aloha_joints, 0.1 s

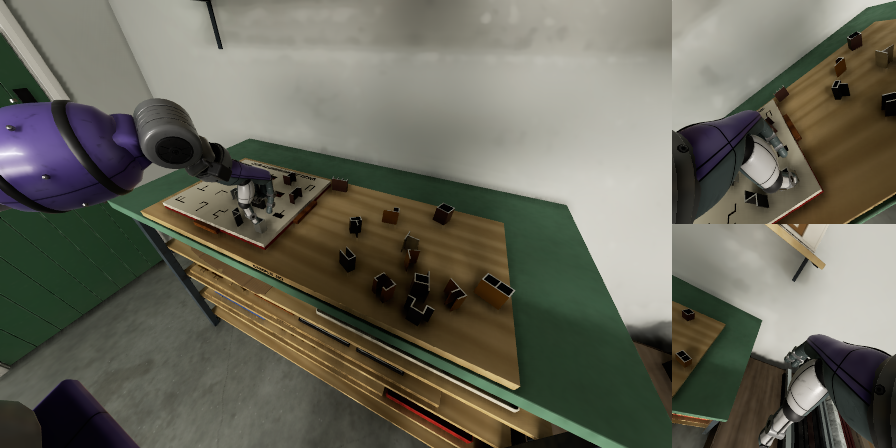R joints 169 75 -78 115 -84 115 -129, 369 -340 365, 0 0 -100, 97 -26 0, 96, tips 15 -12 123, 21 106 124, 4 106 125, -13 107 122. L joints 134 92 -97 123 74 -63 34, 459 361 93, -1 -1 -100, -100 3 1, 15, tips 15 -26 125, 15 -68 126, 6 -45 71, -10 -40 65. Torso joints 353. Base. Head 27 40. Camera 183 39 392, 68 35 -64, 45 -89 0
[2.335, 1.608, -1.693, 2.155, 1.283, -1.097, 0.586, 0.16, 0.015, -0.026, 0.125, 0.015, -0.068, 0.126, 0.006, -0.045, 0.071, -0.010, -0.040, 0.065, 2.958, 1.315, -1.368, 2.005, -1.474, 2.007, -2.245, 1.00, 0.015, -0.012, 0.123, 0.021, 0.106, 0.124, 0.004, 0.106, 0.125, -0.013, 0.107, 0.122, 0.353, 0.000, 0.000, 0.000, 0.472, 0.699]

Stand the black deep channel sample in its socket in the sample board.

[2.315, 1.503, -1.657, 2.219, 1.304, -1.102, 0.607, 0.15, 0.015, -0.027, 0.125, 0.015, -0.067, 0.126, 0.006, -0.045, 0.073, -0.010, -0.040, 0.066, 2.958, 1.316, -1.368, 2.005, -1.475, 2.006, -2.246, 1.00, 0.015, -0.012, 0.123, 0.021, 0.106, 0.124, 0.004, 0.106, 0.125, -0.013, 0.107, 0.122, 0.353, 0.000, 0.000, 0.000, 0.471, 0.698]
